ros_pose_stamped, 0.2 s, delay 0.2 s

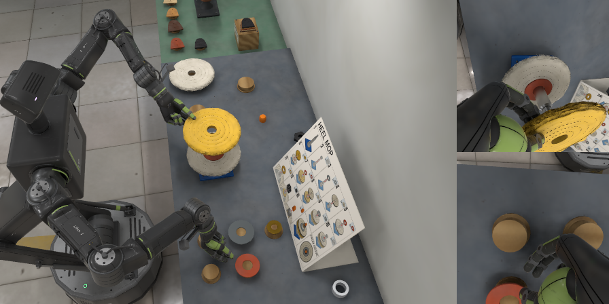R 556 -405 845, 68 -49 -54, -44 32 -84, 21, tips 15 29 124, 24 65 125, 6 65 125, -10 40 66, -21 39 60. L 506 47 1018, 70 -71 -5, 3 -3 100, 11, tips 14 -34 124, 24 -59 125, 7 -59 125, -10 -43 56, -22 -41 51. Base. Camera 498 -975 2182, 7 59 -80, 99 -15 -2
right_pose: {position: {x: 0.5561, y: -0.4052, z: 0.8447}, orientation: {x: -0.397, y: 0.784, z: -0.424, w: 0.218}}
right_gripper: {position: 0.0213}
right_thumb: {thumb_x: 0.0151, thumb_y: 0.0287, thumb_z: 0.1241}
right_index: {index_x: 0.0240, index_y: 0.0649, index_z: 0.1254}
right_middle: {middle_x: 0.0060, middle_y: 0.0650, middle_z: 0.1251}
right_ring: {ring_x: -0.0099, ring_y: 0.0404, ring_z: 0.0660}
right_little: {little_x: -0.0212, little_y: 0.0390, little_z: 0.0596}
left_pose: {position: {x: 0.5063, y: 0.0473, z: 1.0177}, orientation: {x: 0.669, y: 0.274, z: 0.262, w: 0.639}}
left_gripper: {position: 0.0106}
left_thumb: {thumb_x: 0.0143, thumb_y: -0.0335, thumb_z: 0.1241}
left_index: {index_x: 0.0238, index_y: -0.0589, index_z: 0.1245}
left_middle: {middle_x: 0.0067, middle_y: -0.0593, middle_z: 0.1251}
left_ring: {ring_x: -0.0097, ring_y: -0.0433, ring_z: 0.0557}
left_little: {little_x: -0.0220, little_y: -0.0415, little_z: 0.0510}
base: {forward: 0.0000, left: 0.0000, turn_left: 0.000}

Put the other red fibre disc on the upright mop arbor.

right_pose: {position: {x: 0.5561, y: -0.4050, z: 0.8447}, orientation: {x: -0.397, y: 0.784, z: -0.424, w: 0.218}}
right_gripper: {position: 0.0214}
right_thumb: {thumb_x: 0.0145, thumb_y: 0.0286, thumb_z: 0.1243}
right_index: {index_x: 0.0240, index_y: 0.0651, index_z: 0.1254}
right_middle: {middle_x: 0.0060, middle_y: 0.0651, middle_z: 0.1251}
right_ring: {ring_x: -0.0099, ring_y: 0.0403, ring_z: 0.0652}
right_little: {little_x: -0.0209, little_y: 0.0391, little_z: 0.0597}
left_pose: {position: {x: 0.5064, y: 0.0493, z: 0.9778}, orientation: {x: 0.644, y: 0.276, z: 0.259, w: 0.665}}
left_gripper: {position: 0.0000}
left_thumb: {thumb_x: 0.0163, thumb_y: -0.0545, thumb_z: 0.1161}
left_index: {index_x: 0.0220, index_y: -0.0508, index_z: 0.1215}
left_middle: {middle_x: 0.0054, middle_y: -0.0507, middle_z: 0.1214}
left_ring: {ring_x: -0.0098, ring_y: -0.0435, ring_z: 0.0556}
left_little: {little_x: -0.0216, little_y: -0.0415, little_z: 0.0509}
base: {forward: 0.0001, left: -0.0001, turn_left: 0.000}
